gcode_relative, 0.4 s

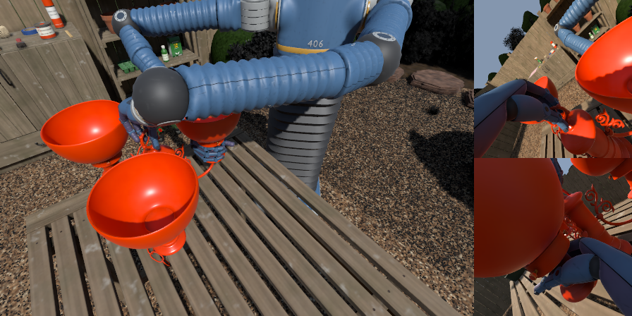R 584 -281 156, 41 91 -1, 91 -41 0, 16, tips 15 13 147, 24 48 139, 6 39 137, -10 54 137. L 717 -423 290, -15 -23 -96, 53 80 -27, 18, tips 15 -21 144, 23 -54 142, 6 -54 142, -10 -59 137. Camera 1111 -133 651, -70 -14 -70, -17 99 -3

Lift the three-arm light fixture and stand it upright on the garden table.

T1 G91 G1 X0.0 Y0.0 Z0.0 A0.0 B0.0 C0.0 S1.9
T1 M100 (index) 0.1 1.0 1.0
T1 M100 (middle) -0.9 1.3 0.6
T2 G91 G1 X0.0 Y0.0 Z0.0 A0.0 B0.0 C0.0 S10.2
T2 M100 (index) 0.1 6.2 0.1
T2 M100 (middle) 0.0 6.0 0.2
T2 M100 (ring) 0.0 -4.2 0.2
